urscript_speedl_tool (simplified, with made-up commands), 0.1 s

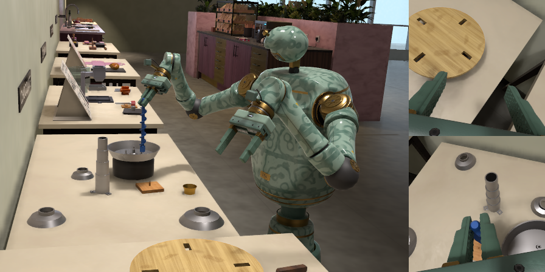R -216 369 1934, -46 71 -53, -75 1 66, 11. L 91 360 1261, -53 71 -47, -66 0 75, 78. Base. Camera 708, 1 24 97, 100 -5 0

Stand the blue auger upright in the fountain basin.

right: speedl(in_tool([-0.056, 0.212, -0.085, -0.12, 0.00, 0.14]), a=5)
right: rq_move(239)
left: speedl(in_tool([0.000, 0.000, 0.000, 0.00, 0.00, 0.00]), a=5)
left: rq_move(74)
set_base([0.000, 0.000, 0.00])
